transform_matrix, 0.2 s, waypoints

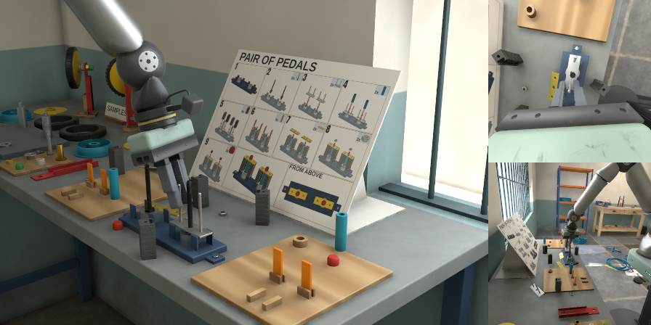R 488 -244 838, 8 -29 -95, -97 -26 0, 14. Camera -54 -1015 1196, 63 71 -30, 75 -67 -1
matrix: 0.245 -0.966 0.080 0.488 -0.923 -0.257 -0.286 -0.244 0.297 -0.003 -0.955 0.838; gripper: 0.014

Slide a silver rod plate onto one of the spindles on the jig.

matrix: 0.245 -0.966 0.079 0.488 -0.924 -0.258 -0.284 -0.244 0.295 -0.003 -0.956 0.838; gripper: 0.015
